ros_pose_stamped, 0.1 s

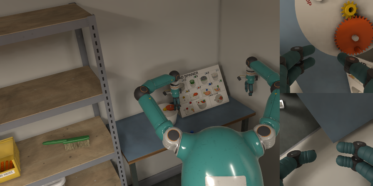R 642 -292 170, 0 0 -100, 100 -6 0, 28, tips 0 -23 130, 12 23 131, -12 22 130. L 555 211 146, 0 0 -100, 99 16 0, 37, tips 0 27 145, 12 -27 147, -12 -26 147. Base. Camera -1072 187 1170, 87 14 -48, 10 -99 -11
right_pose: {position: {x: 0.6417, y: -0.2922, z: 0.1703}, orientation: {x: -0.727, y: -0.687, z: 0.001, w: 0.002}}
right_gripper: {position: 0.0285}
right_thumb: {thumb_x: 0.0000, thumb_y: -0.0233, thumb_z: 0.1296}
right_index: {index_x: 0.0115, index_y: 0.0226, index_z: 0.1310}
right_middle: {middle_x: -0.0115, middle_y: 0.0219, middle_z: 0.1305}
left_pose: {position: {x: 0.5545, y: 0.2106, z: 0.1459}, orientation: {x: -0.647, y: -0.762, z: -0.002, w: 0.001}}
left_gripper: {position: 0.0365}
left_thumb: {thumb_x: 0.0000, thumb_y: 0.0271, thumb_z: 0.1455}
left_index: {index_x: 0.0115, index_y: -0.0266, index_z: 0.1469}
left_middle: {middle_x: -0.0115, middle_y: -0.0265, middle_z: 0.1466}
base: {forward: 0.0000, left: 0.0000, turn_left: 0.000}

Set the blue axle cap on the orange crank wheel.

right_pose: {position: {x: 0.6420, y: -0.2920, z: 0.1706}, orientation: {x: -0.727, y: -0.687, z: 0.001, w: 0.002}}
right_gripper: {position: 0.0286}
right_thumb: {thumb_x: 0.0000, thumb_y: -0.0237, thumb_z: 0.1297}
right_index: {index_x: 0.0115, index_y: 0.0227, index_z: 0.1309}
right_middle: {middle_x: -0.0115, middle_y: 0.0214, middle_z: 0.1304}
left_pose: {position: {x: 0.5112, y: 0.1738, z: 0.1259}, orientation: {x: -0.634, y: -0.773, z: -0.002, w: 0.001}}
left_gripper: {position: 0.0316}
left_thumb: {thumb_x: 0.0000, thumb_y: 0.0251, thumb_z: 0.1455}
left_index: {index_x: 0.0115, index_y: -0.0246, index_z: 0.1470}
left_middle: {middle_x: -0.0115, middle_y: -0.0245, middle_z: 0.1466}
base: {forward: 0.0000, left: -0.0001, turn_left: 0.000}
